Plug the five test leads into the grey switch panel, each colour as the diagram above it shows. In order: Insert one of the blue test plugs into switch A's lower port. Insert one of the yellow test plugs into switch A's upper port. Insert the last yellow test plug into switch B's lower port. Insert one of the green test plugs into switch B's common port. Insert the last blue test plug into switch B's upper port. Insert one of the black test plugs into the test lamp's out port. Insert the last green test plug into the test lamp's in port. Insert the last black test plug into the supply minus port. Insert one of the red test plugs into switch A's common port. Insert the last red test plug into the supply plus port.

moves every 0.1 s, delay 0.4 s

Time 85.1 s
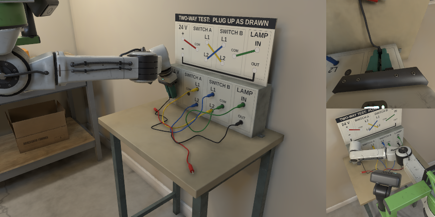C523 R509611547526594521437500578011e482548449

R500499500
hold
hold
R499499499
R497496497
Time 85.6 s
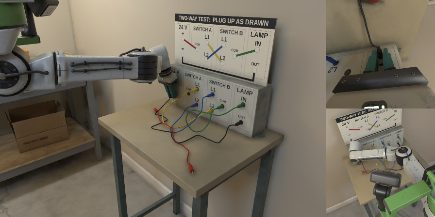C523 R509611547526594521437500578018e482548449

R494491495500498500500
R490487492500494501500
R486485489499490501500
R481487486498483502500
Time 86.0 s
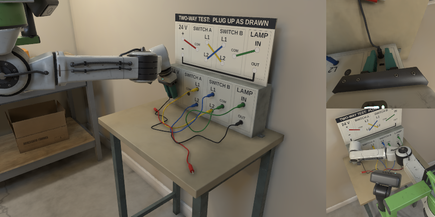C523 R509611547526594521437500578025e482548449

R479490485497477503500e510491481
R479493484496473503500e509490482
R478497484496471502500e507495485
R477501484496470502500e506497485
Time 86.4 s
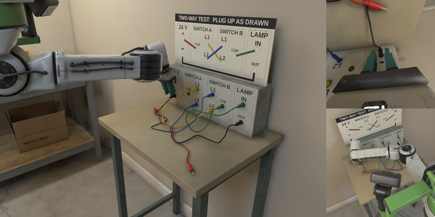C523 R505606543524594523431500572025e485546444

R479502484495470502500
R482507485495471501500
R485507488496473501500
R491511492496476501500
